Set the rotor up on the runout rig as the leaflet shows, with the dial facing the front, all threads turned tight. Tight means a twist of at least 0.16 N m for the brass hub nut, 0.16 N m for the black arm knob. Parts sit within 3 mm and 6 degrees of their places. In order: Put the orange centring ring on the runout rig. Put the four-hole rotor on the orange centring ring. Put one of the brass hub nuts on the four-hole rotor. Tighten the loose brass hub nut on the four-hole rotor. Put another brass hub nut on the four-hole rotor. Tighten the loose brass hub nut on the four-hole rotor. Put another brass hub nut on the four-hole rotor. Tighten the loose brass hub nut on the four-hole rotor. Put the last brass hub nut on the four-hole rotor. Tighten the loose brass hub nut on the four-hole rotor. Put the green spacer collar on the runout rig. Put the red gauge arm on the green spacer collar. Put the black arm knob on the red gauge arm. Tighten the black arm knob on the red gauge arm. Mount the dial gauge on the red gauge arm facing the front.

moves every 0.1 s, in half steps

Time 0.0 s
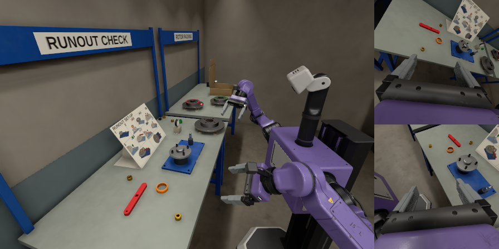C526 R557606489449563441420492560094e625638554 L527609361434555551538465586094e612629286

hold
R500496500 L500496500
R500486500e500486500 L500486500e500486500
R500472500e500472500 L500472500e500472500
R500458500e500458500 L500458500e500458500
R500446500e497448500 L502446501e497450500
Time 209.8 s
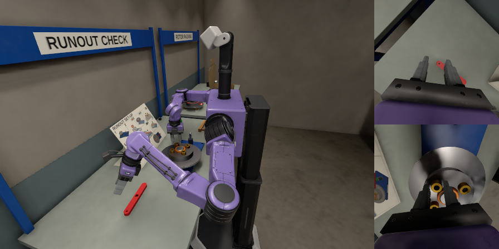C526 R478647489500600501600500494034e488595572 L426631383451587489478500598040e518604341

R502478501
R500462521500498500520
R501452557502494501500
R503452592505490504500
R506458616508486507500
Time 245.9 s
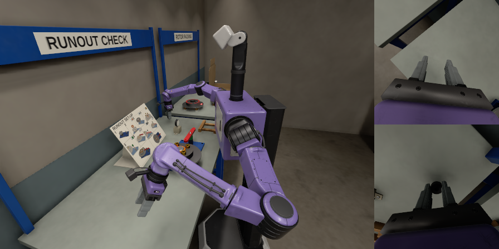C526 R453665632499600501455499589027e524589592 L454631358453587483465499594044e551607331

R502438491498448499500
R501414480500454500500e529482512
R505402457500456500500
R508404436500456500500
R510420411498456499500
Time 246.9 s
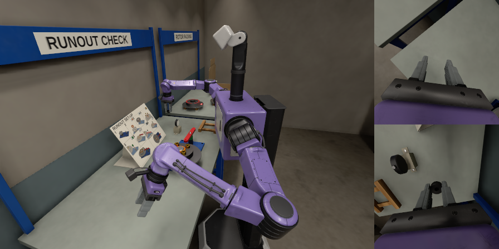C526 R457638599499600501406499535027e541587596 L454631358453587483465499594044e551607331

R515494373498456499500
R515496373498456499500
R515496373498456499500
R516496374498456499500
R516494374497456497500
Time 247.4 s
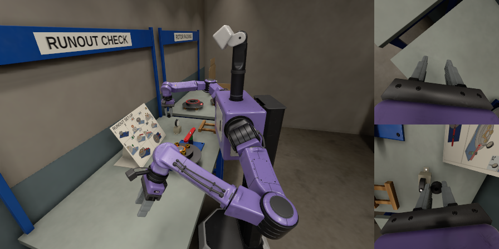C526 R460636571499600501400499500027e540586596 L454631358453587483465499594044e551607331

R516494374498456499500
R515496373497456500500
R516496371497456500500
R515496373497456500500e442478479
R515494373498456499500
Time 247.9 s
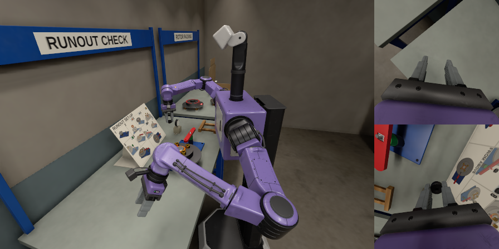C526 R464635542499600501406499465027e530580593 L454631358453587483465499594044e551607331

R516496374498456499500
R516494374498456499500
R516496377497456500500
R514496385497456500500
R512496410497456500500
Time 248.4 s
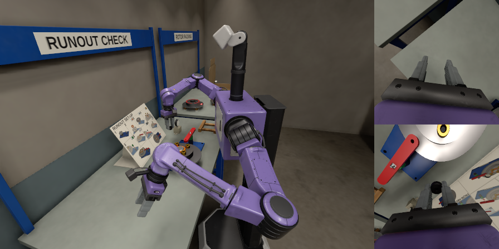C526 R467634515499600501424500435027e514573584 L454631358453587483465499594044e551606331

R508498438498458499500
R505500467498472499500
hold
hold
hold
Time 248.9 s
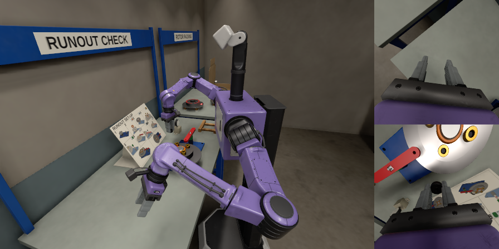C526 R468634507500600500439500421027e509571579 L454631358453587483465499594044e551607331

hold
B499500499
B493500489
B482500472
R505498504499500502500 L505496504 B470501458
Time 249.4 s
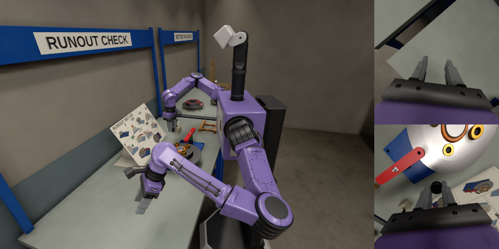C526 R473634511500600500435501424027e518571582 L451632364453587486470499595044e548607332

R510496506 L508492507 B464501453
B464501454
L501500498 B470500461
B481500477
hold
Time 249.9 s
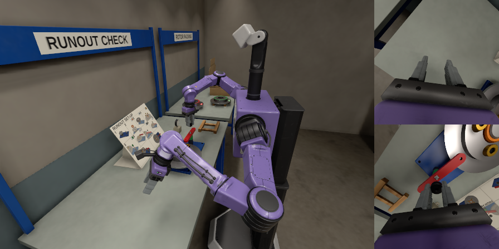C526 R500633524499600500423499436027e555571587 L455630383450586493485499599044e543606335

R490502497 L493506496
R493502499
hold
hold
hold
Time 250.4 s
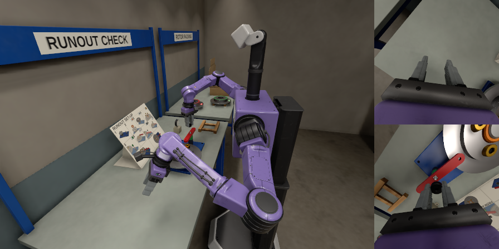C526 R499634524499600500424499435027e554571587 L454631382451587493485499599044e544607335

R500500500500498500500
hold
hold
hold
hold
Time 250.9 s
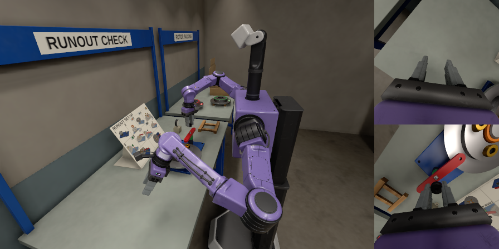C526 R499634524499600500424499435027e554571587 L454631382451587493485499599044e544607335

R503514500
R501532498
R503548500
R503552500
R503544500
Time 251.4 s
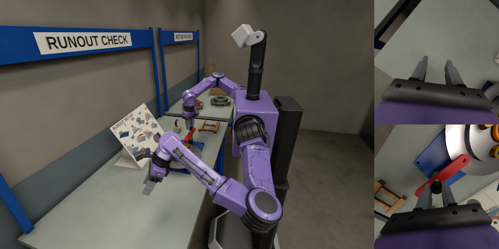C526 R499641524500600500424500435027e553573587 L454631382451587493485499599044e544607335

R501532498500502500500
R500516500500518500500
R500506500500538500500
R500502500498574499500
R500502500498604499500
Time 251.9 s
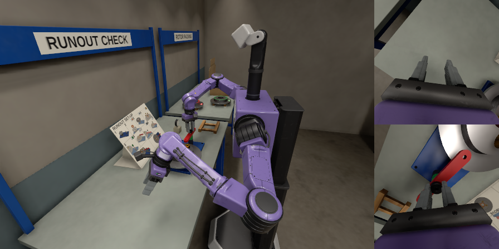C526 R499645524500600500412500453027e552575587 L454631382451587493485499599044e544607335

R500502500500624500500
R500502500500630500500e500522506
R500502500500632500500
R500502500500632500500
R500502500500632500500
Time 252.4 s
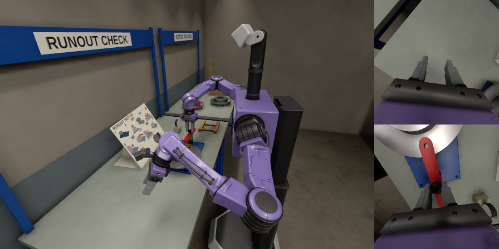C526 R499645524500600500413500550027e552579588 L454631382451587493485499599044e544606335

R500502500500632500500
R502502501498632499500
R502502501498632499500
R502502501500632500500
R502502501500632500500e500524503
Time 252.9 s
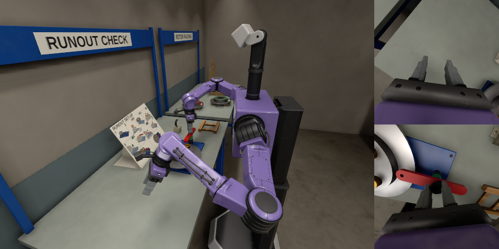C526 R499645524499600500499500600027e552582588 L454631382451587493485499599044e544606335

R502502501498632499500
R503502500498632499500
R501502498500632500500
R501502498500632500500
R501502498498632499500
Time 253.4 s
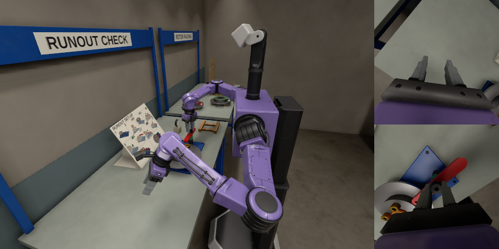C526 R499645524499600500586500551027e552586589 L454631382451587493485499599044e544606335

R501502498498632499500
R501502498498632499500
R501502498500632500500e497524500
R501502498498632499500
R501502498498624499500
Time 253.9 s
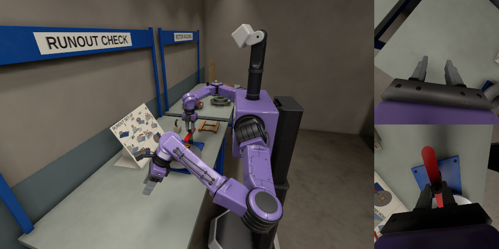C526 R499645524500600500587501451027e552591589 L454631382451587493485499599044e544607335

R501502498498584499500
R500502497498540499500
hold
hold
hold
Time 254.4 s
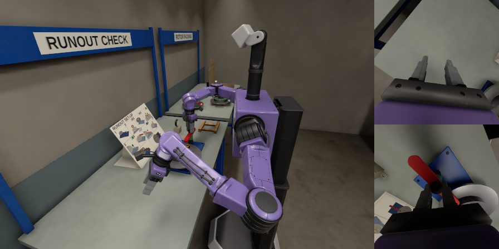C526 R499645524500600500563500422027e552592589 L454631382451587493485499599044e544607335

R498502499500492500510
R500502500500478500509
R500500500498440499500
R500498500498402499500
R500500500500378500500
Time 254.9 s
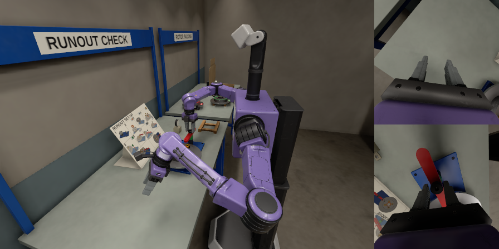C526 R499645524500600500590500456036e552591589 L454631382451587493485499599044e544607335

R500500500499370502500
R501500498500370500500e500486500
R500498500500370500500
R500500500500370500500
R500500500499370502500
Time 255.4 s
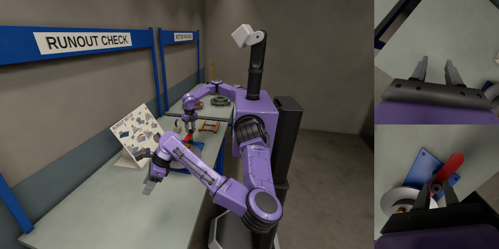C526 R499645524500600500584500555036e552586589 L454631382451587493485499599044e544607335

R500500500500370500500
R500500500500370500500
R500500500500368500500
R500500500500370500500e503490503
R500500500499370502500
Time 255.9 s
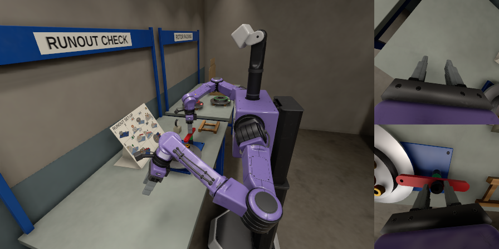C526 R499645524500600500495500600036e552582588 L454631382451587493485499599044e544606335

R500500500499370502500
R500500500500368500500
R500498500500370500500
R500500500500370500500
R500500500498370499500e501490498
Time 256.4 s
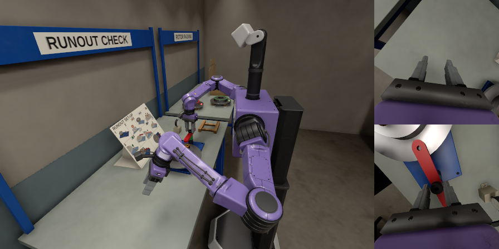C526 R499645524500600500411500546036e552579588 L454631382451587493485499599044e544606335

R500500500500370500500
R500500500500370500500
R500500500500370500500
R500500500500368500500
R502500501500370500500
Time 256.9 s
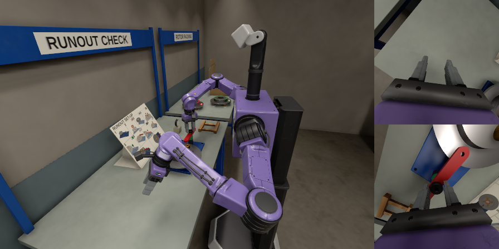C526 R499645524500600500416500446036e552575587 L454631382451587493485499599044e544607335

R500500500500370500500e500488497
R502500501498370499500
R500498500500376500500
R500498500500416500500
R500500500500460500500
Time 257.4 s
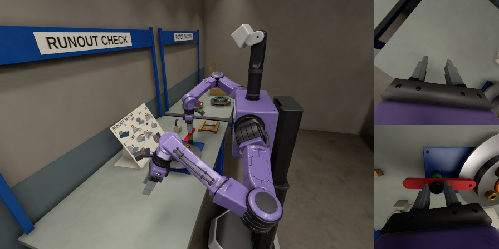C526 R499645524500600500487500401036e552572586 L454631382451587493485499599044e544607335

hold
hold
hold
R500500500500508500483
R500500500500522500500
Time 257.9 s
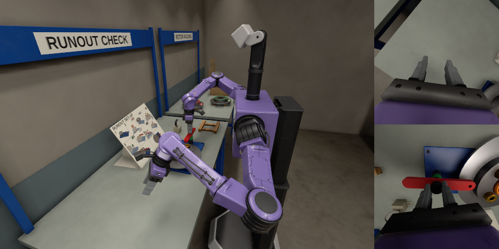C526 R499645524500600500486500401027e552572586 L454631382451587493485499599044e544607335

R500500500500560500500
R500500500500598500500e500512503
R500500500500622500500
R500500500500630500500
R500500500500630500500e500520506
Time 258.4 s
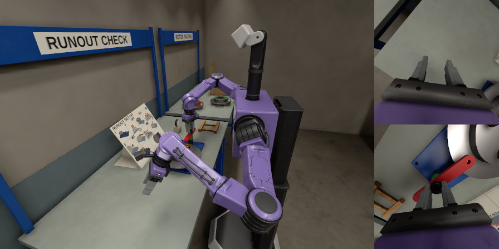C526 R499645524500600500418500442027e552574587 L454631382451587493485499599044e544607335

R500500500500630500500
R500500500501630498500
R500500500501632498500
R500500500500632500500
R500500500500630500500
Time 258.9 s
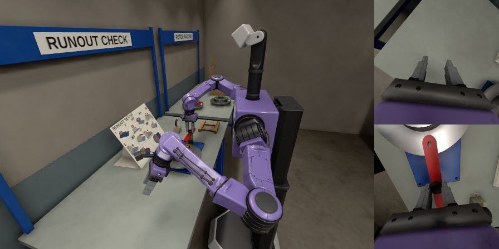C526 R499645524499600500409500542027e552578588 L454631382451587493485499599044e544607335

R500500500500630500500
R500500500500630500500e499518502
R500500500500632500500
R500500500498632499500
R500500500498630499500
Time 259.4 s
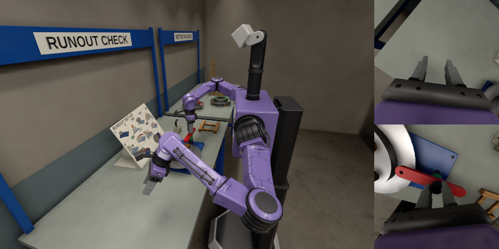C526 R499645524499600500490500600027e552582588 L454631382451587493485499599044e544607335

R500500500500630500500
R500500500498630499500e500522503
R500500500498630499500
R500500500500630500500
R500500500500632500500
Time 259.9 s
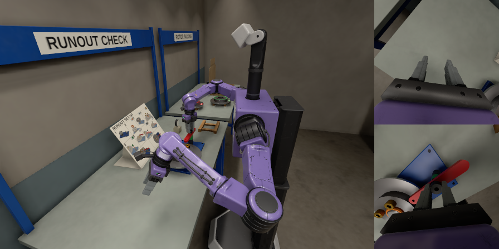C526 R499646524499600500581500559027e552586589 L454631382451587493485499599044e544606335

R500500500498632499500
R500500500498630499500
R500500500500630500500
R500500500500630500500e497524500
R500500500498630499500
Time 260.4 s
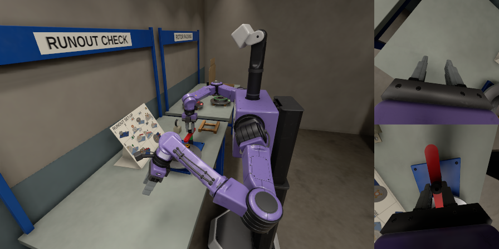C526 R499646524500600501592501460027e552589589 L454631382451587493485499599044e544606335

R500500500498624499500
R500500500500584500500
R500500500500540500500
hold
hold
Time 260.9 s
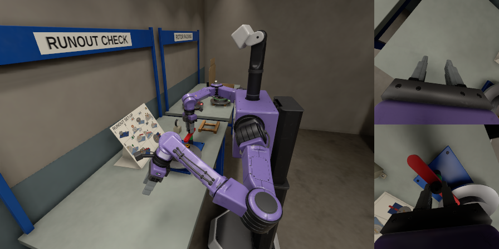C526 R499646524500600501563501422027e552592589 L454631382451587493485499599044e544607335

hold
R500500500498492499510
R500500500498478499509
R500500500500440500500
R500500500500402500500
R501500498500378500500
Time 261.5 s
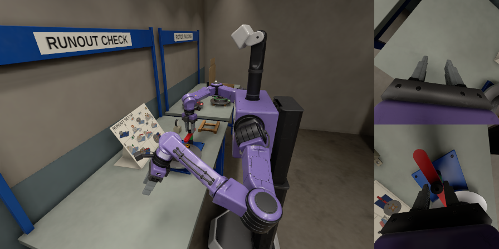C526 R499646524500600500585500447036e552591589 L454631382451587493485499599044e544607335

R500498500500372500500
R500498500499370502500
R502500501500370500500e503488503
R502500501500370500500
R500500500500370500500
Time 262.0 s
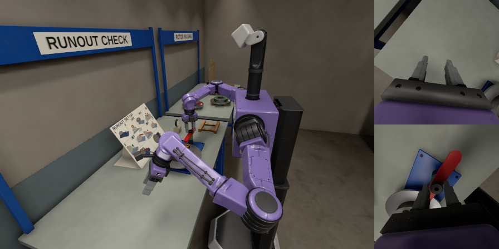C526 R499646524500600500589500546036e552587589 L454631382451587493485499599044e544606335

R500500500500368500500
R500500500499368502500
R500500500500370500500
R500500500500370500500
R500498500500370500500e498486496
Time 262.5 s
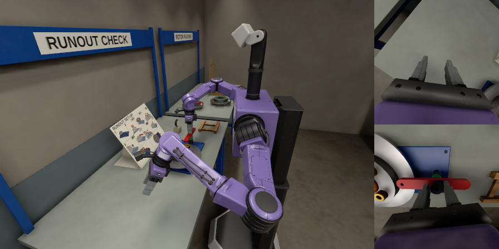C526 R499646524500600500505500600036e552582588 L454631382451587493485499599044e544606335

R500498500497370500500
R500498500498370499500
R500500500500370500500
R500500500500370500500
R500500500499370502500e501490498
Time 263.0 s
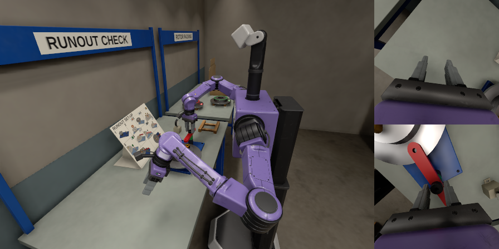C526 R499646524500600500416500555036e552578588 L454631382451587493485499599044e544607335

R500500500500370500500
R502500501500368500500
R500500500500368500500
R500500500498370499500
R500500500498370499500
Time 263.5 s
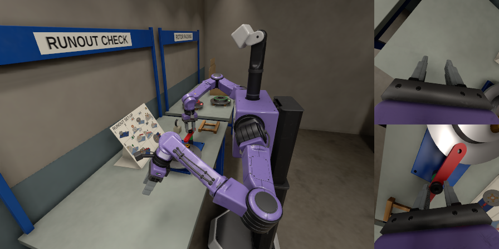C526 R499646524500600500411500455036e552575587 L454631382451587493485499599044e544607335

R500498500500370500500e500490497
R502500501500370500500
R500500500500378500500
R500500500500416500500
R500500500500460500500
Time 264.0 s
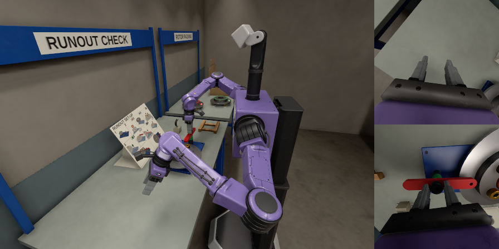C526 R499646524500600500485500401036e552572586 L454631382451587493485499599044e544607335

hold
hold
R500500500500500500500
hold
R500500500500502500483
R500500500500508500500
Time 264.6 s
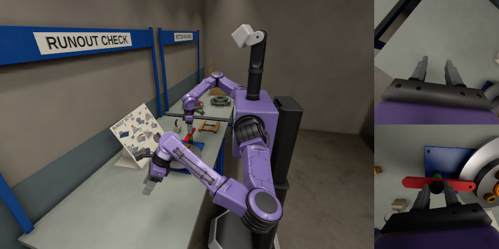C526 R499646524500600500489500401030e552572586 L454631382451587493485499599044e544607335

R502500501500522500500
R500500500500560500500
R500500500500598500500
R500500500500622500500e502518507
R500500500500628500500
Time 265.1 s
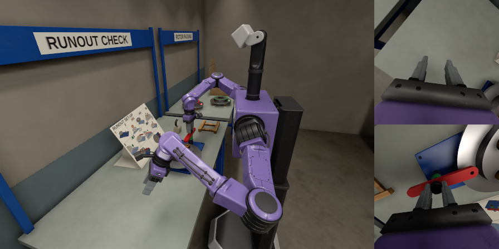C526 R499646524500600500440500420027e552574587 L454631382451587493485499599044e544607335

R500500500500630500500
R500500500500630500500
R500500500500632500500
R500500500500632500500
R500500500500630500500
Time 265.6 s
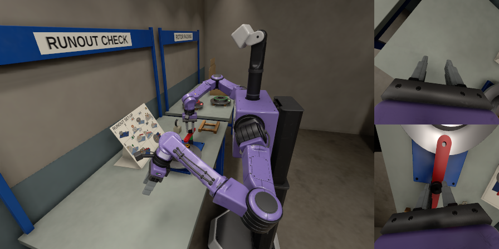C526 R499646524500600500401500512027e552577588 L454631382451587493485499599044e544607335

R500500500501630498500e499520504
R500500500501630498500
R500500500500632500500
R500500500500630500500
R500500500500630500500
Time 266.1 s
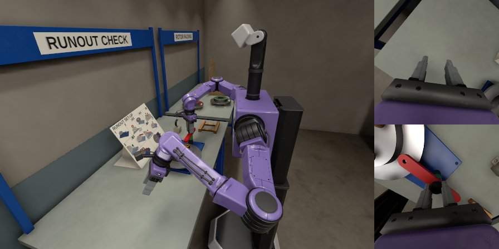C526 R499646524499600500460500592027e552581588 L454631382451587493485499599044e544606335

R500500500500630500500
R500500500500632500500
R500500500500632500500e500522503
R500500500500630500500
R500500500498630499500
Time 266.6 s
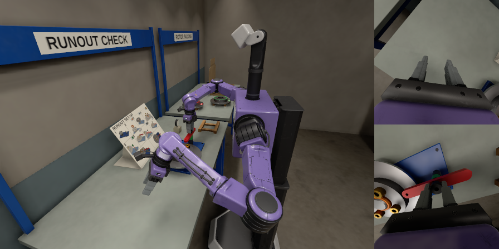C526 R499646524499600500559500581027e552585589 L454631382451587493485499599044e544606335

R500500500498630499500
R500500500501630498500
R500500500501630498500
R500500500500632500500
R500500500498632499500
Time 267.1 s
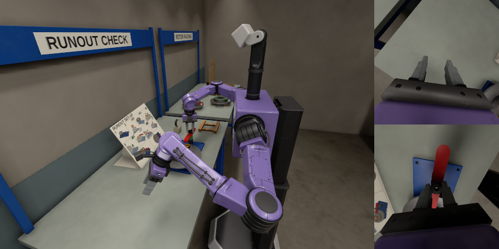C526 R499646524500600501600501490027e552589589 L454631382451587493485499599044e544606335

R500500500498630499500e500524500 Le501500498
R500500500500622500500
R500500500498584499500
R500500500498542499500
hold
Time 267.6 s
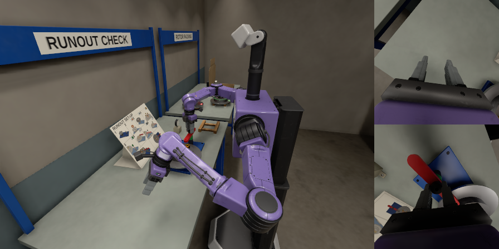C526 R499646524500600500563500422027e552592589 L454631382451587493485499599044e544606335

hold
hold
R500500500500490500510
R500500500500476500509
R501498498500438500500
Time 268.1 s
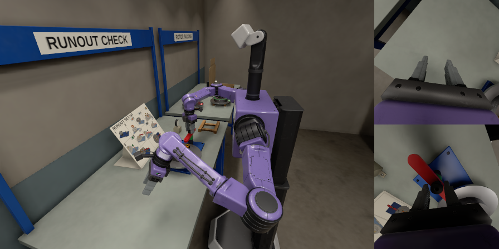C526 R499646524500600501567501426036e552592589 L454631382451587493485499599044e544606335

R501498498498402499500
R500500500498378499500
R500500500500372500500
R500500500499370502500
R502500501499370502500e501488498
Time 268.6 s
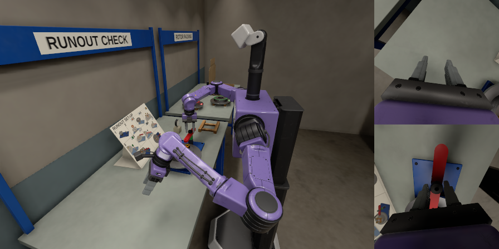C526 R499646524500600500600500506036e552588589 L454631382451587493485499599044e544606335

R502500501500370500500
R500500500500370500500
R500498500500370500500
R500500500500370500500
R500500500499370502500
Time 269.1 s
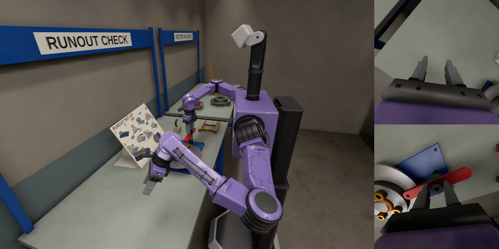C526 R499646524500600500545500589036e552584588 L454631382451587493485499599044e544606335

R500500500499370502500
R500498500499368502500e500488497
R500498500500368500500
R500500500500370500500
R500500500500370500500
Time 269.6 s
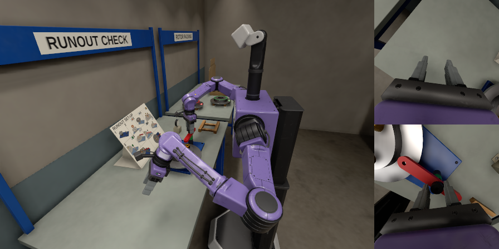C526 R499646524500600500446500584036e552580588 L454631382451587493485499599044e544606335

R502500501500370500500
R500500500500370500500e500492500
R502500501500370500500
R500500500498370499500
R500500500500370500500
